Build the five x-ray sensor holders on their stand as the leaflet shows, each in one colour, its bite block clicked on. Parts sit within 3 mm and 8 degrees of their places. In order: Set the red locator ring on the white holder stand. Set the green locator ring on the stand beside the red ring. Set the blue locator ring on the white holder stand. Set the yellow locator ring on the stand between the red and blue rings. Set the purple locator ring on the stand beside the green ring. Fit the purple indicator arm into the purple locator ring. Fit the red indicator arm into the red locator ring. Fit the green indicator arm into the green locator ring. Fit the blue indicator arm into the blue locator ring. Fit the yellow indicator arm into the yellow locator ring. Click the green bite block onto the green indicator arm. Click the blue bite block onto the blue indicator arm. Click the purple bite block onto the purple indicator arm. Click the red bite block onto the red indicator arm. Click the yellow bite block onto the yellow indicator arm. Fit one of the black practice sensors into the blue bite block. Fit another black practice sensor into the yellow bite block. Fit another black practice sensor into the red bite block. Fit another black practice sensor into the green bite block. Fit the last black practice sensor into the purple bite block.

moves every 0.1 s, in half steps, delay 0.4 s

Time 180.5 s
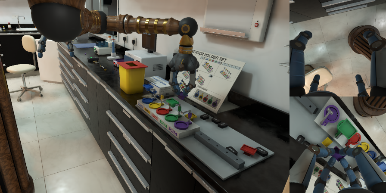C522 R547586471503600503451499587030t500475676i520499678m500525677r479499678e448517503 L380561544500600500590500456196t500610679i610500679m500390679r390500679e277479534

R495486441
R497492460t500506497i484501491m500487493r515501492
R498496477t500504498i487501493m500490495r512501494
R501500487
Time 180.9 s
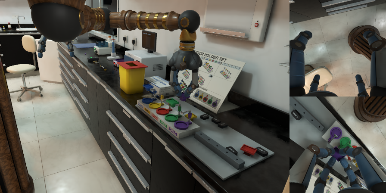C522 R545580451503600503450499587030t500475676i520499678m500525677r479499678e454513503 L380561544500600500590500456196t500610679i610500679m500390679r390500679e277479534

hold
R501500497
hold
R500500496
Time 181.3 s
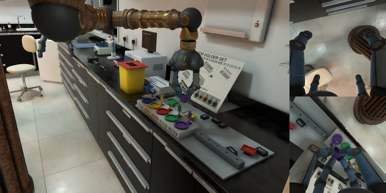C522 R544579447503600502450500587030t500475676i520499678m499525677r479498678e457513503 L380561544500600500590500456196t500610679i610500679m500390679r390500679e277479534

R500508491
R500516485
R500528485e502526499
R499536487
R500534491499500498500
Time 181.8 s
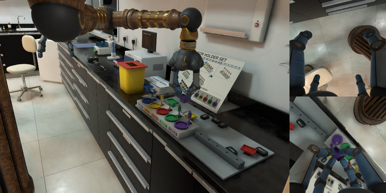C522 R544579447503600502450500587030t500475676i520499678m499525677r479498678e457513503 L380561544500600500590500456196t500610679i610500679m500390679r390500679e277479534

R500524496
R499516498
R501510497
hold
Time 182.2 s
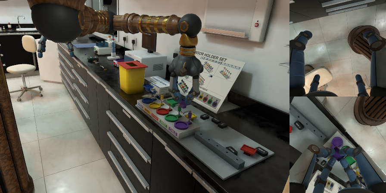C522 R544587444503600502450500587030t500475676i520499678m499525677r479498678e458518503 L380561544500600500590500456196t500610679i610500679m500390679r390500679e277479534

hold
hold
R500506496
R501514497
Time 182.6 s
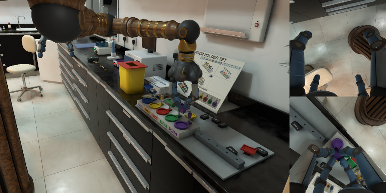C522 R544589444504600502450501587030t500475676i520499678m499525677r479498678e457520503 L380561544500600500590500456196t500610679i610500679m500390679r390500679e277479534

R501514497
R502516499t500506497i485501492m500488493r514502492
R504518500t500507496i483501490m500486492r516502491
Rt500509495i481501489m500484491r518502490
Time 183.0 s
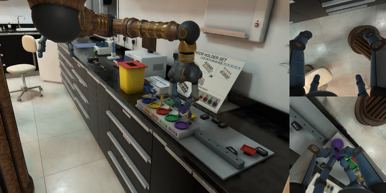C522 R544590444504600501450501587030t500475676i520499678m500525677r479498678e457520503 L380561544500600500590500456196t500610679i610500679m500390679r390500679e277479534

hold
Rt500509496
R504508498
R504500498503500501500t500508496m500484492r517502491
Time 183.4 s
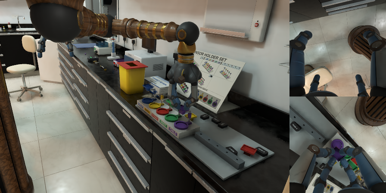C522 R544591444504600501451501587030t500475676i521499678m500525677r480498677e457521503 L380561544500600500590500456196t500610679i610500679m500390679r390500679e277479534

R504496498t500505498i488501493m500489495r510502494
R501492497t500498500i501501498m500499499r498502499
Rt500494502i510501501m500506501r490502501
Rt500493503i512501502m500508502r488502502
Rt500495502
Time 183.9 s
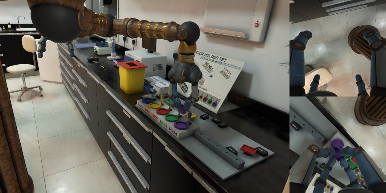C522 R544590444503600502451500587030t500475677i521499678m500525677r480498677e458520503 L380561544500600500590500456196t500610679i610500679m500390679r390500679e277479534

Ri505500501m500504501r495500501
R503498497t500498500i503500500m500502500r497500500
R503486497
R506476495m500501500
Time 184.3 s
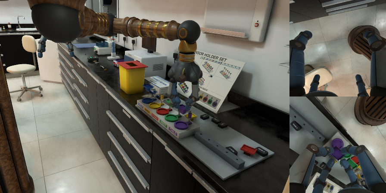C522 R544589444503600502450500587044t500468679i531500679m500532679r469500679e458519503 L380561544500600500590500456196t500610679i610500679m500390679r390500679e277479534

R520478487500498500500
R538486477500496500500
R561502466501492502500e575512486
R577518457499488503500e593518478
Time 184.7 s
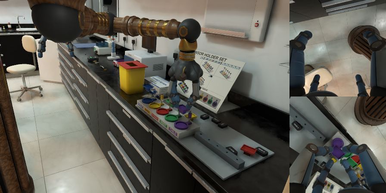C522 R545586444504600502451500587046t500467679i533500679m500533679r467500679e459518503 L380561544500600500590500456196t500610679i610500679m500390679r390500679e277479534

R585530451499486503500e599520471
R587532450501486502500
R585534451502486499500
R585536451500484500500
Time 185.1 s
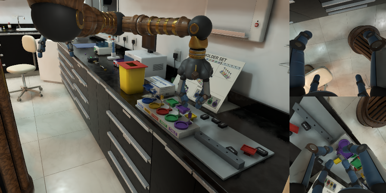C522 R557586438502600502445499584047t500467679i533500679m500533679r467500679e474518500 L380561544500600500590500456196t500610679i610500679m500390679r390500679e277479534

R586536453500484500500
R584538454500484500500
R583536454499486498500e575528447
R581532455501488497500e567526448
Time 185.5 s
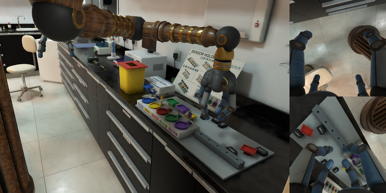C522 R576594427499600502436498577047t500467679i533500679m500533679r467500679e496522491 L380561544500600500590500456196t500610679i610500679m500390679r390500679e277479534

R566524462501490497500
R551516471499494498500
R534506483499496498500
R519502489
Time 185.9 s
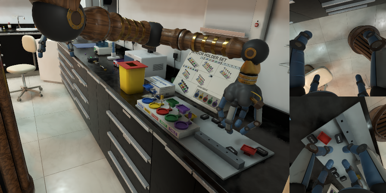C522 R595602417497600502428497569047t500467679i533500679m500533679r467500679e514527479 L380561543500600500590500456196t500610679i610500679m500390679r390500679e277479534

R508498494
hold
hold
hold
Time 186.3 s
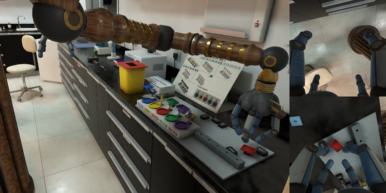C522 R603605412497600501425497566047t500467679i533500679m500533679r467500679e522528472 L380561543500600500590500456196t500610679i610500679m500390679r390500679e277479534

hold
hold
R496498500
hold
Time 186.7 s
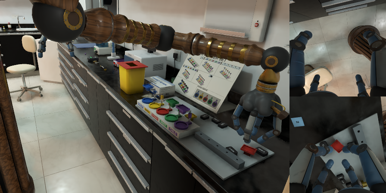C522 R604605412498600501425497567047t500467679i533500679m500533679r467500679e522528472 L380561543500600500590500456196t500610679i610500679m500390679r390500679e277479534

hold
R498498501
hold
R499500498
R499506492
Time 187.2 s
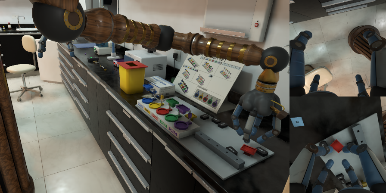C522 R603605412498600501425497567047t500467679i533500679m500533679r467500679e521528473 L380561543500600500590500456196t500610679i610500679m500390679r390500679e277479534

R499514487
R500524485
R500532485
R499530487
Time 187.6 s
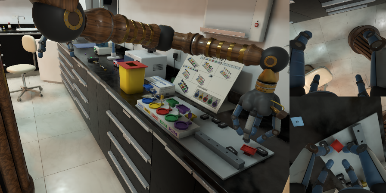C522 R603606412498600501425497567047t500467679i533500679m500533679r467500679e521528472 L380561544500600500590500456196t500610679i610500679m500390679r390500679e277479534

R498524495
R497514499
R498508501t500503500i497500500m500498500r502500500
R499504498t500506500i495500500m500495500r505500500
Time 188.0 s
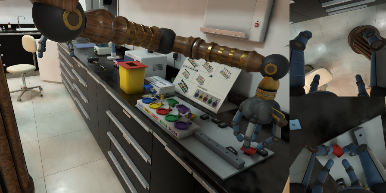C522 R603612409498600501425497567047t500467679i533500679m500533679r467500679e522532470 L380561543500600500590500456196t500610679i610500679m500390679r390500679e277479534

R499502498i495500500
Rt500500499i495500500m500495500r505500500
Rt500498499i495500500m500501500r505500500
Ri495500500m500501500r505500500
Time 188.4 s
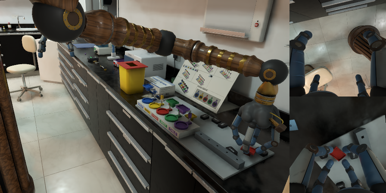C522 R603614409498600501425497567041t500470679i531500679m500531679r469500679e522533470 L380561543500600500590500456196t500610679i610500679m500390679r390500679e277479534

Ri494500500r505500500
Ri494500500r505500500
Ri500500499r505500500
Rt500503499i494500497m500494498r505500497
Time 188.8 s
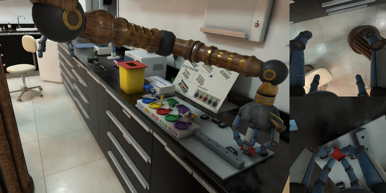C522 R603614410498600502425497567042t500469678i526500679m500530679r474500679e522533470 L380561543500600500590500456196t500610679i610500679m500390679r390500679e277479534

Rt500505498i491500495m500491496r507500495
Ri491500496
hold
R499500498i493500497m500494498r505500498
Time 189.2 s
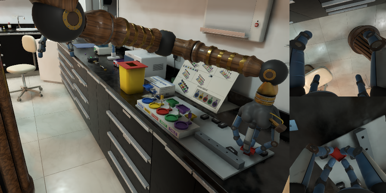C522 R603614410498600501425497567040t500470678i524500679m500529679r478500679e522533470 L380561543500600500590500456196t500610679i610500679m500390679r390500679e277479534

R499498498t500502499i492500496m500493497r507500497
R499496498t500503499i491501496m500492497r508500497
R497486499t500503499i490501495m501492496r509501496
R493476503t500503499i489502495m501491496r510501495
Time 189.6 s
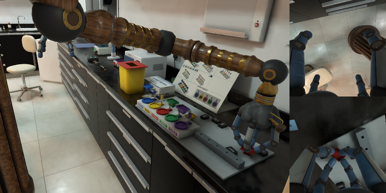C522 R603614410498600501425497567033t500473677i521499678m500526677r479500677e522533470 L380561543500600500590500456196t500610679i610500679m500390679r390500679e277479534

R477466517t500504498i488501494m501490495r511501494
R458462534499502498500i487502493m501489494r512501493
R441458550499506498500t500505498i486502492m501488494r514501493e439488554
R430458560500508500500t500506497i484502491m501486493r515501492
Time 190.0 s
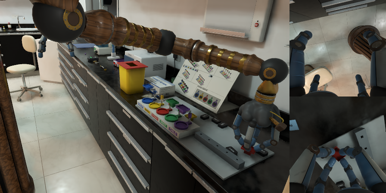C522 R602611410498600501425497567031t500475676i520498678m499525677r480499677e522532471 L380561543500600500590500456196t500610679i610500679m500390679r390500679e277479534

R427458563500508500500m501485492r516501491
R425458562500508500500t500507496i482502490m501484492r517501491
R425460562500508500500t500508496m501484491r517501490
R426460564501510502500
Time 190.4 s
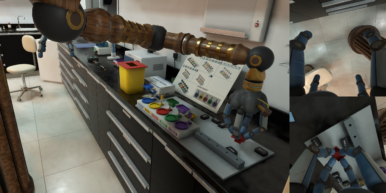C522 R591603420500600501428499569030t500475676i520498678m499525677r480499677e509528482 L380561544500600500590500456196t500610679i610500679m500390679r390500679e277479534

R426460566501510502500e410482540
R427462563500510500500
R426464564500512500500
R426464564500512500500
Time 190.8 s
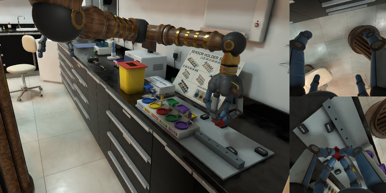C522 R573593437501600502434500575030t500475676i520498678m499525677r480499677e490522494 L380561544500600500590500456196t500610679i610500679m500390679r390500679e277479534

R426466564500510500500
R426468564501510502500e397488515
R426470566501510502500
R426474566500508500500
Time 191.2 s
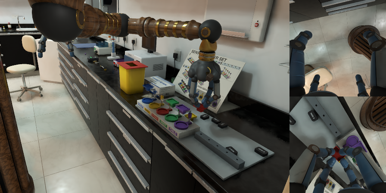C522 R559586449503600501439501580030t500475676i520498678m499525677r480499677e468518501 L380561544500600500590500456196t500610679i610500679m500390679r390500679e277479534

R426480564498508501500
R429486562499506503500
R442496552501504502500
R455504537501504502500
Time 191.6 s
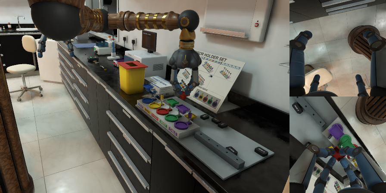C522 R542579465504600501446502584030t500475676i520498678m499525677r480499677e444515504 L380561544500600500590500456196t500610679i610500679m500390679r390500679e277478534

R471508524
R484508514
hold
R499502498
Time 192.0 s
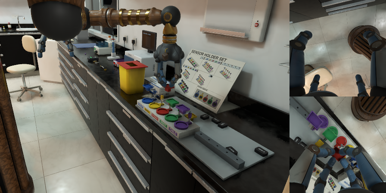C522 R528578477504600500449502586030t500475676i520498678m499525677r480499677e426513502 L380561544500600500590500456196t500610679i610500679m500390679r390500679e277478535

hold
hold
hold
hold
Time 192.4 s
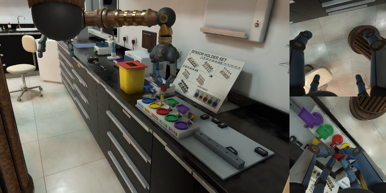C522 R526579479504600500449502586030t500475676i520498678m499525677r480499677e423514501 L380561544500600500590500456196t500610679i610500679m500390679r390500679e277478535

R503500497
R504500494
hold
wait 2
R499506492e497518499
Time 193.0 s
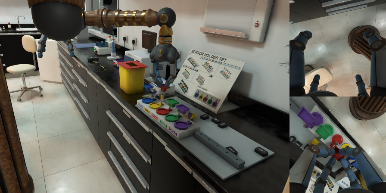C522 R527580479503600500449502586030t500475676i520498678m499525677r480499677e423514501 L380561544500600500590500456196t500610679i610500679m500390679r390500679e277478534

R498514486501502497500e497520497
R500526485
R499534487500500500500
R500532491
